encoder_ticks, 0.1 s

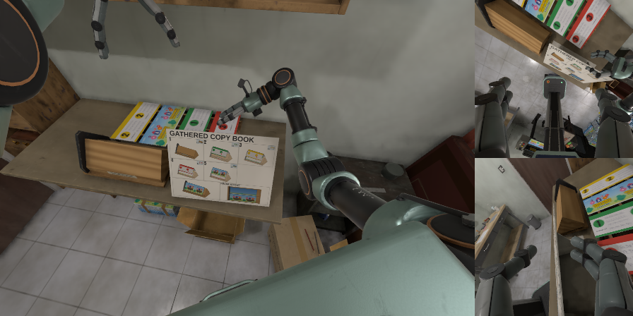R joints 42 12 68 70 -97 52, 639 -137 315, 12 86 -50, 79 -39 -47, 52, tips 0 -35 145, 12 34 147, -12 34 147. L joints 114 -18 2 8 -115 110, 623 39 588, 0 0 -100, 0 -100 0, 126, tips 0 75 145, 12 -74 147, -12 -74 147. Torso joints 857. Base. Camera 128 -24 771, 58 -19 -79, -31 -95 0
2525,2187,2822,2847,939,2639,52,0,-35,145,12,34,147,-12,34,147,3348,1842,2071,2139,739,3300,126,0,75,145,12,-74,147,-12,-74,147,857,0,0,2048

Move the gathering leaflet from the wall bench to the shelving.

2526,2173,2782,2835,934,2608,53,0,-35,145,12,35,146,-12,35,146,3355,1842,2061,2141,743,3300,126,0,75,145,12,-74,147,-12,-74,147,857,0,0,2048
